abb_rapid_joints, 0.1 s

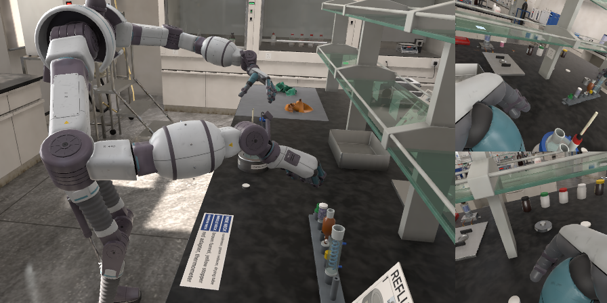R joints 21 62 -8 98 54 -44 68, 723 -521 1017, 40 52 -76, 79 -62 -1, 33, tips 21 22 153, 22 94 154, 9 55 93. L joints 91 58 -92 86 144 -49 -16, 700 209 1085, -40 -65 -65, -85 53 -1, 119, tips 21 14 152, 30 -130 154, 6 -130 154. Torso joints 547. Base. Camera 364 -1474 1512, 11 92 -39, 99 -11 3
T_ROB_R: MoveAbsJ [21.3,62.4,-8.4,98.5,53.7,-44.1,67.8], vmax, fine, tool0;
T_ROB_R: g_MoveTo 32.5;
T_ROB_R: Set_thumb [21.3,21.6,153.0];
T_ROB_R: Set_index [21.8,94.2,154.4];
T_ROB_R: Set_middle [9.0,54.8,93.0];
T_ROB_L: MoveAbsJ [91.2,58.0,-92.4,85.8,144.0,-48.6,-15.6], vmax, fine, tool0;
T_ROB_L: g_MoveTo 119.0;
T_ROB_L: Set_thumb [21.2,13.7,151.9];
T_ROB_L: Set_index [29.5,-129.7,153.5];
T_ROB_L: Set_middle [5.7,-130.3,154.3];
Set_torso [547.0];
Set_base [0.0,0.0,0.0];

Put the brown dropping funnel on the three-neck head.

T_ROB_R: MoveAbsJ [23.8,64.0,-9.6,89.8,63.9,-40.5,55.7], vmax, fine, tool0;
T_ROB_R: g_MoveTo 32.7;
T_ROB_R: Set_thumb [21.5,21.6,153.0];
T_ROB_R: Set_index [21.9,93.5,154.4];
T_ROB_R: Set_middle [9.0,54.8,93.1];
T_ROB_L: Set_thumb [21.2,13.7,152.0];
T_ROB_L: Set_index [29.6,-129.6,153.6];
T_ROB_L: Set_middle [5.7,-130.0,154.0];
